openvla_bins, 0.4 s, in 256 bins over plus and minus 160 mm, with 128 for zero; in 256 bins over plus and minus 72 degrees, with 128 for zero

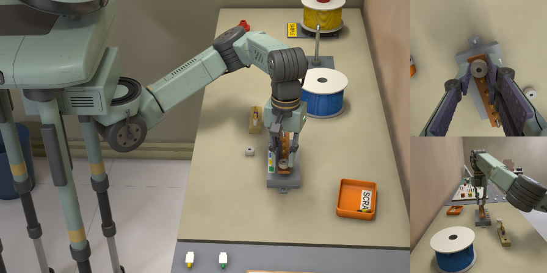R 183 49 1514, 5 82 57, -92 -19 34, 22. Base. Camera 1719, -4 -82 -58

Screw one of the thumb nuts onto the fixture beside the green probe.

128 128 128 128 125 126 79 128 128 128
